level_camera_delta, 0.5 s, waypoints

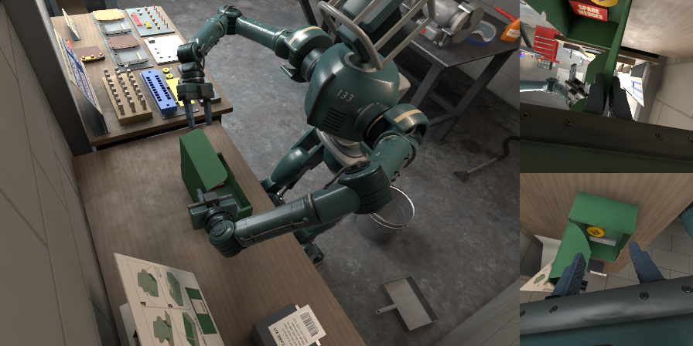R -96 706 771, 22 75 -63, 67 35 65, 61. L -58 711 506, -33 41 85, -93 2 -38, 9. Base. Camera 1647, 10 77 64, 99 -13 0

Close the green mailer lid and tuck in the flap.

R465498488485530471500 L499500500499500499498 B500500500
